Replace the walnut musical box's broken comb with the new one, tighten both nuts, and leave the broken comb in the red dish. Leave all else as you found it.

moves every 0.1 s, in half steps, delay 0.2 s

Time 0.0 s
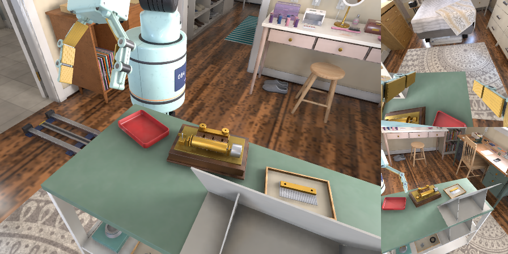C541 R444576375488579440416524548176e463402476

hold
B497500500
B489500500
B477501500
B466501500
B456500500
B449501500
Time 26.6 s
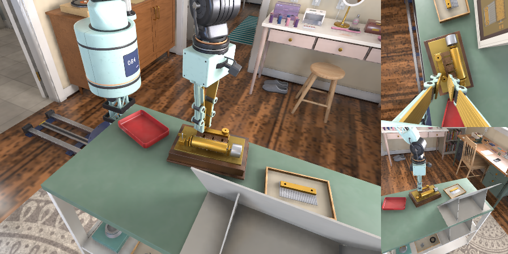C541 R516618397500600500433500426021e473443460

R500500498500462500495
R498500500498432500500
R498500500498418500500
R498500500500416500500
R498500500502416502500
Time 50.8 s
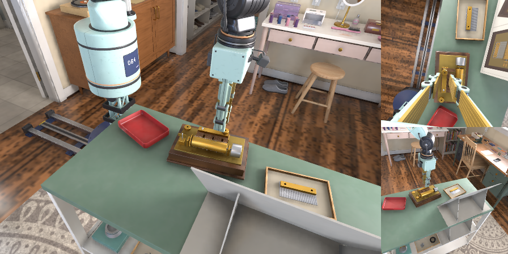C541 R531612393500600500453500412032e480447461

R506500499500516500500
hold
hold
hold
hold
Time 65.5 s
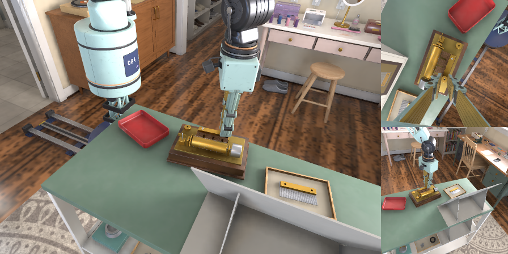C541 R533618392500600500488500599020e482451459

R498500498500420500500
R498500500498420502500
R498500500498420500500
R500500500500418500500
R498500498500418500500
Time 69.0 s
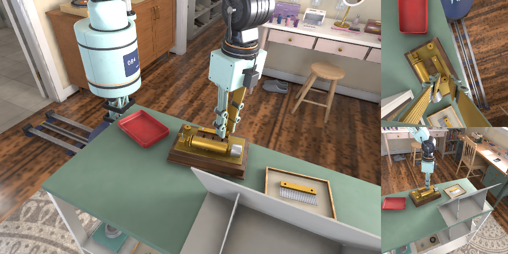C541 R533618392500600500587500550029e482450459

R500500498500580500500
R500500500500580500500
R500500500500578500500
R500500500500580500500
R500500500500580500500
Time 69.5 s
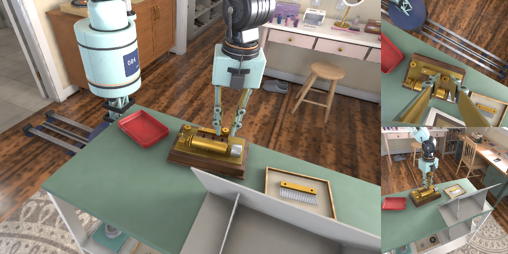C541 R533618392500600500597500476029e482451459

R500500500500580500500
R500500500500580500500
R500500500500580500500
R500500500500580500500
R500500500500578500500
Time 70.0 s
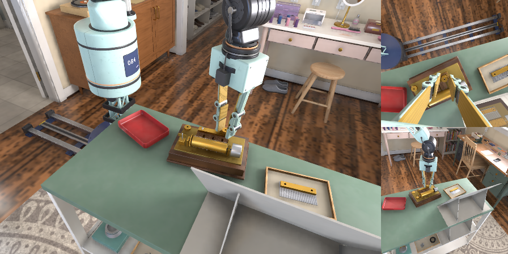C541 R533618392500600500547500412029e482451459

R500500500500578500500
R500500502498580500500
R500500500498580500500
R500500500500580500500
R500500500500580500488
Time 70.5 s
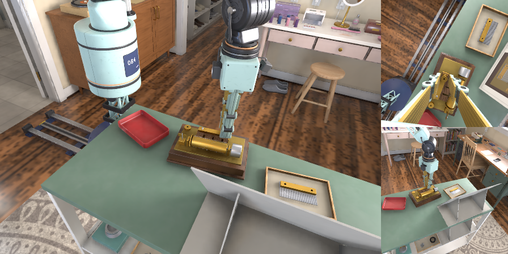C541 R533618392500600500480500402029e482450459

R500500500500556500500
hold
hold
hold
hold
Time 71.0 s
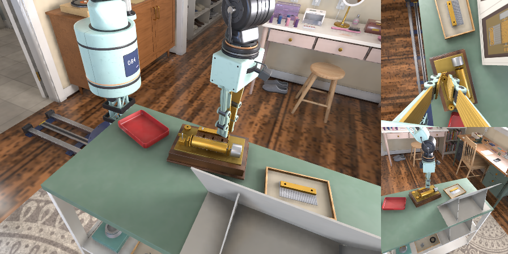C541 R533618392500600500437500422021e482450459

R500500498500462500495
R500500498500428500500
R498500500500416500500
R498500500500416500500
R498500500500416500500
R498500498500416500500
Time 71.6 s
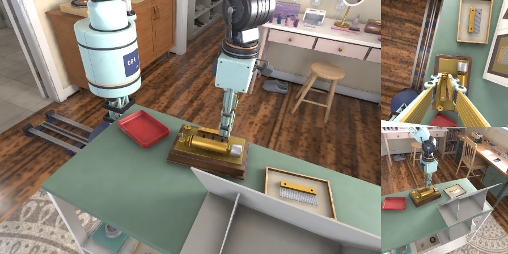C541 R533618392500600500490500401020e482450459

R498500498500418500500
R498500500500418500500
R500500500498418502500
R498500500498418502500
R498500500500418500500
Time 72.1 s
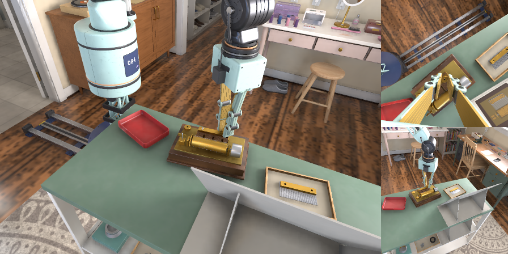C541 R533618392500600501556500417020e482451459

R498500498502418500500
R498500498500418500500
R498500500498418502500
R498500500498418500500
R500500500500418500500
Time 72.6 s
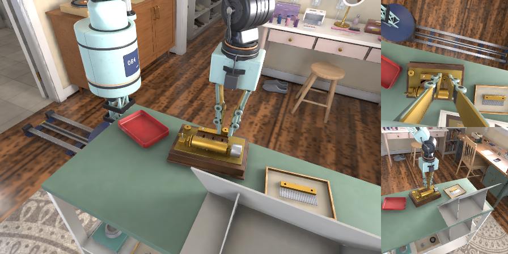C541 R533618392500600500598500481020e482450459

R498500500500418500500
R498500500500418502500
R498500500500418502500
R498500500500418502500
R498500500498418500500
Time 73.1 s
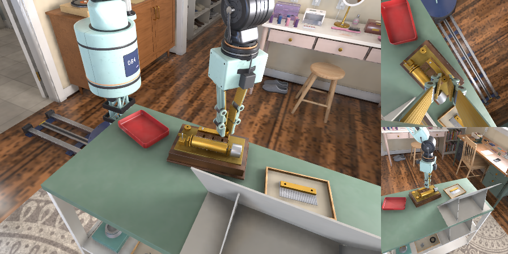C541 R533618392500600500583500556020e482451459

R498500500498418500500
R498500500500418500500
R498500498500420502500
R498500498500420502500
R498500500500418502500
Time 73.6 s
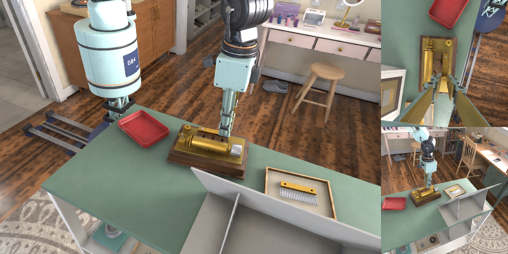C541 R533618392501600500512500599020e482450459

R498500500500418500500
R498500500500420500500
R498500498498420500500
R498500500498420502500
R498500500498418502500
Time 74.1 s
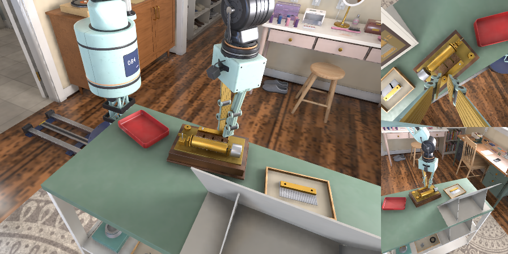C541 R533618392501600500440500580020e482450459

R498500500500418500500
R498500498500418500500
R498500498500418500500
R498500500498418502500
R498500500498418502500
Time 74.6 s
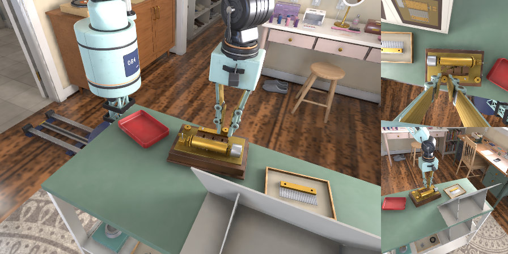C541 R533618392501600500402500522020e482450459

R500500500500430500510
R498500498502450500509
R498500498500474500500
R500500500500498500500
R502500500500524500500
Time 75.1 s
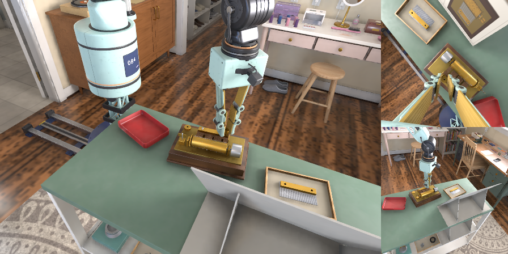C541 R533618392500600500408500460029e482450459

R502500500500554500500
R500500500500574500500
R500500500500580500500
R500500500500582500500
R500500502500580500500
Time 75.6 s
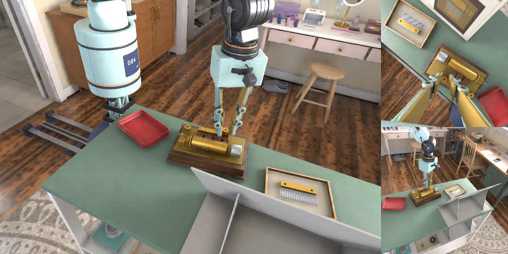C541 R533618392500600500400500502029e482450459

R500500500500580500500
R500500500500580500500
R500500500500580500500
R500500500500580500500
R500500500502580500500
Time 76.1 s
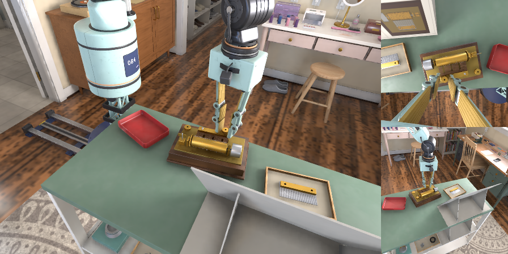C541 R533618392500600500429500571029e482450459

R500500500502580500500
R500500500500580500500
R500500500500580500500
R500500500500580500500
R500500500500580500500
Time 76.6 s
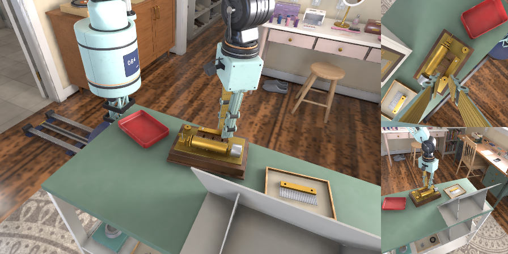C541 R533618392500600500506500600029e482450459

R500500500500578500500
R500500500500578500500
R500500500500580500500
R500500500500580500500
R500500500500580500500
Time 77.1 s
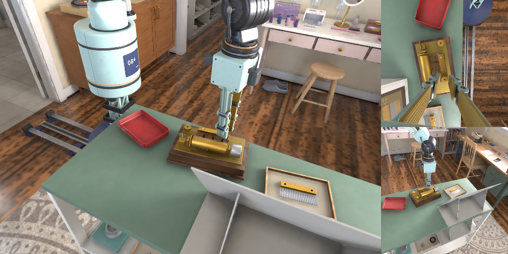C541 R533618392500600500573500569029e482450459

R500500500500580500500
R500500500500580500500
R500500500500580500500
R500500500500580500500
R500500500500580500500
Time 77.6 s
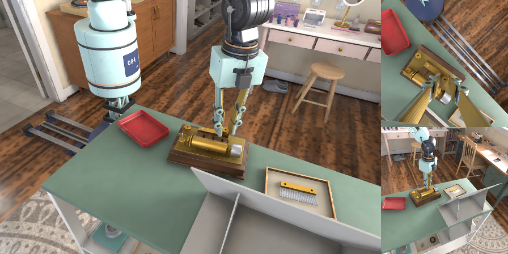C541 R533618392500600500600500507029e482450459

R500500500500580500500
R500500500500580500500
R500500500500580500500
R500500500500580500500
R500500500500580498500
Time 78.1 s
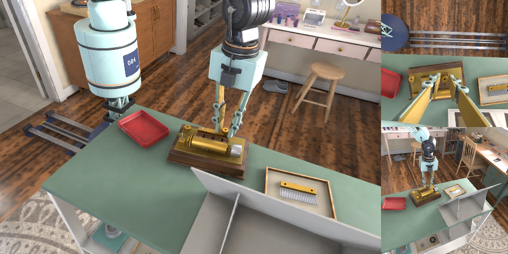C541 R533618392500600500577500436029e482450459

R500500500500580498500
R500500500500580500500
R500500500500580500500
R500500500500580500500
R500498500500578500500
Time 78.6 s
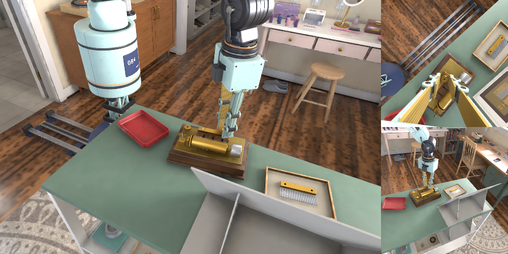C541 R533618392500600500510500401029e482450459

R502500500500578500500
R500500500500580500488
R500500500500558500500
hold
R500500498500500500500
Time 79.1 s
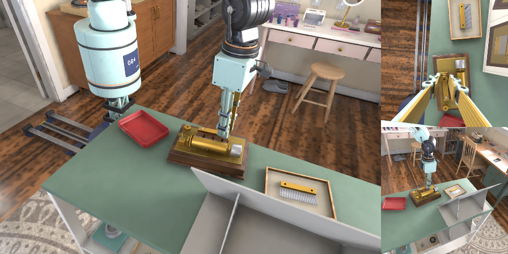C541 R533618392500600500441500420024e482450459

hold
R500500498500498500495
hold
hold
R500500498498478500500
R500500498498444500500
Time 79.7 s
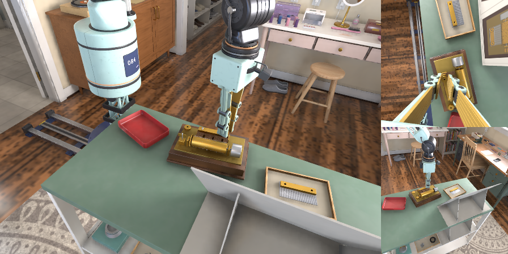C541 R533618392500600500438500422021e482451459

R498500500500422500500
R498500500500418500500
R498500500500416502500
R498500500500416502500
R498500500500416502500
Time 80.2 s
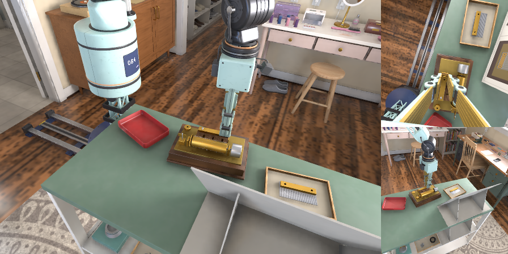C541 R534618392501600500499500400020e482450459

R498498498500418500500
R498498498500418500500
R498500498500418500500
R498500498498418502500
R498500498498418502500
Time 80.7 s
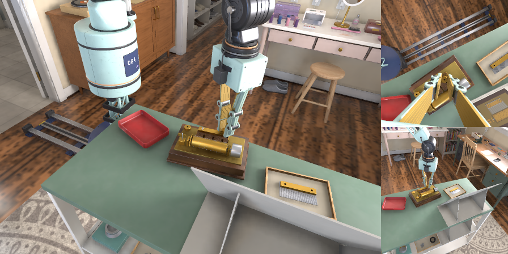C541 R533618392501600500564500423020e482450459

R498498498500418500500
R498498498500416500500
R498500498500416500500
R498500498498416502500
R498500498498416500500
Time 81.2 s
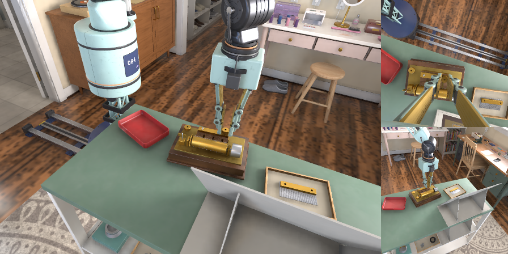C541 R533618392500600501600500497020e482451459

R498500498498416500500
R498500498498418500500
R500500498500418502500
R500500498500416502500
R500500498498416500500
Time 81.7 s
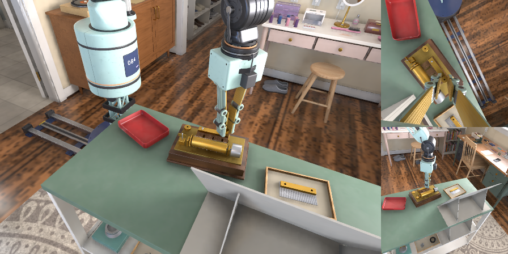C541 R533618392501600500578499562020e482450459

R498500498498416500500
R500500498498416500500
R500500498500416502500
R500500498500418500500
R500500498500418500500
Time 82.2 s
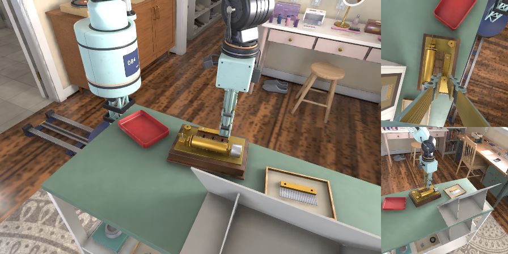C541 R533618392500600500511500599020e482450459

R500500500500418500500
R500500500498420500500
R500500500500420500500
R500500500500418500500
R500500500500418500500
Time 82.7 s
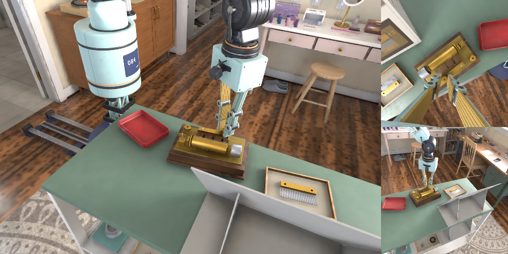C541 R533618392500600500433500574020e482450459

R500498500498418500500
R500498500500418500500
R498498500500418500500
R498500500500418500500
R498500500500422500510
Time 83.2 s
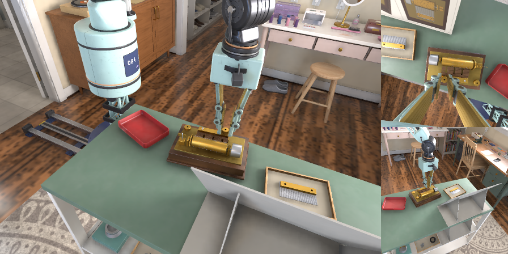C541 R533618392500600500401500513020e482450459

R500500500500442500509
R500500500500464500500
R500498500500488500500
R500500500500512500500
R500500500500542500500
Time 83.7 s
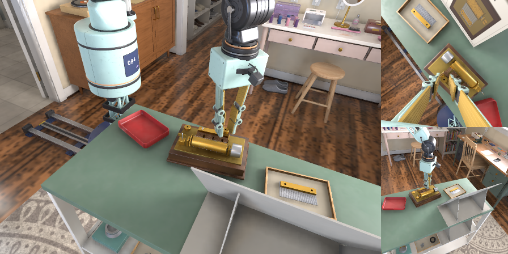C541 R533618392500600500408500460029e482450459

R500500500500568500500
R500500500500580500500
R500500500500580500500
R500500500500580500500
R500500500500580500500
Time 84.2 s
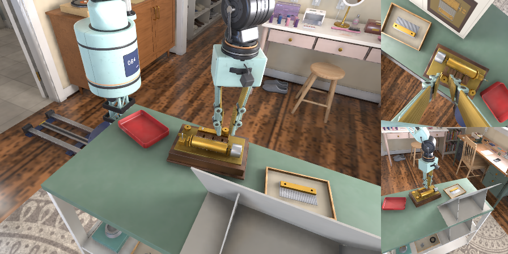C541 R533618392500600500401500511029e482450459

R500500500500580500500
R500500500500580500500
R500500500500580500500
R500500500500578500500
R500500500500578500500
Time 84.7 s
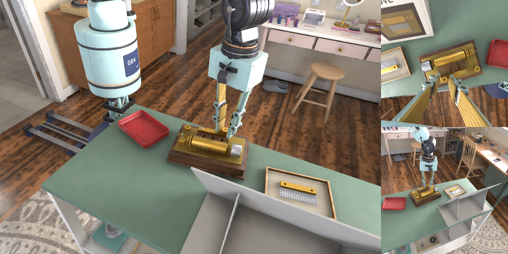C541 R533618392500600500436500577029e482450459

R500500500500580500500
R500500500500580500500
R500500500500580500500
R500500500500580500500
R500500500502580500500
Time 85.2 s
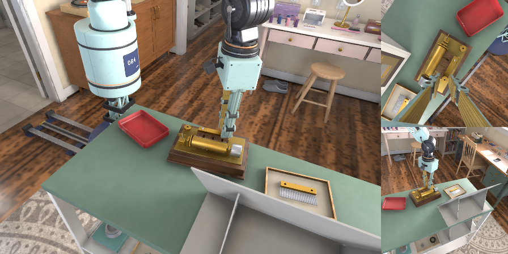C541 R533618392500600500514500599029e482450459

R500500500502578500500
R500500500500578500500
R500500500500580500500
R500500500500580500500
R500500500500580500500
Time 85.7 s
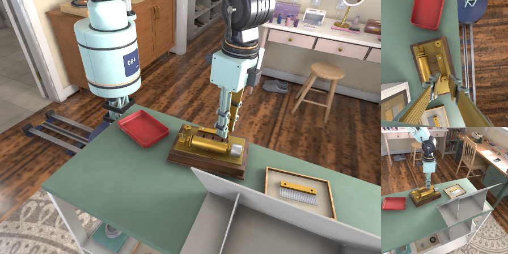C541 R533617392500600500578500562029e482450459

R500500500500580500500
R500500500500578500500
R500500500500578500500
R500500500500580500500
R500500500500580500500
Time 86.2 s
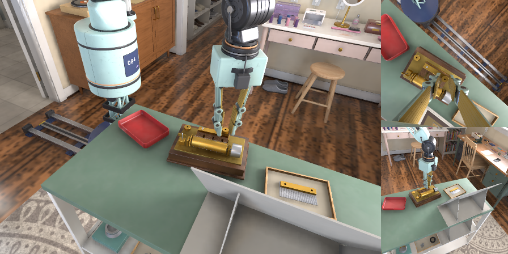C541 R533618392500600500600500499029e482450459

R500500500500580500500
R500498500500580500500
R500500500500580500500
R500500500500566500488
hold
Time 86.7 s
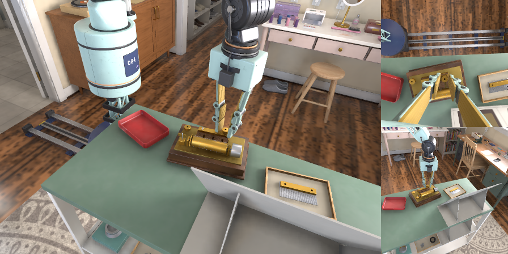C541 R533617392500600500566500425029e482450459

R500500500500490500500
R500500500500452500500
R500500500500428500500
R500500500500420500494
R500500500500418500500
